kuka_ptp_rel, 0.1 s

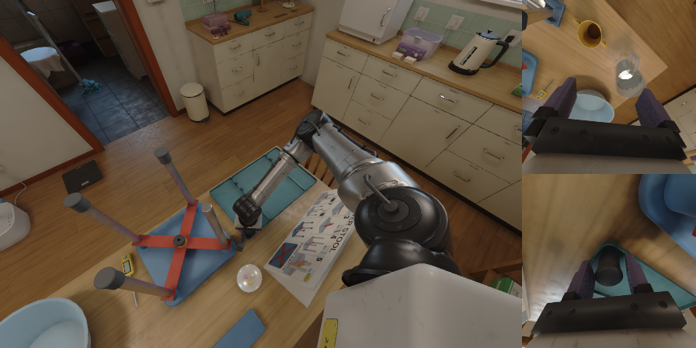R joints 52 61 -102 112 51 -58 136, 338 -314 34, 0 0 -100, 95 33 0, 50. L joints 66 75 -72 133 82 -90 58, 360 330 310, 0 0 -100, 0 100 0, 94. Torso joints 550. Base. Camera 188 -67 809, 22 -54 -81, -92 -38 0

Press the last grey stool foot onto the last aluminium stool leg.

; hold
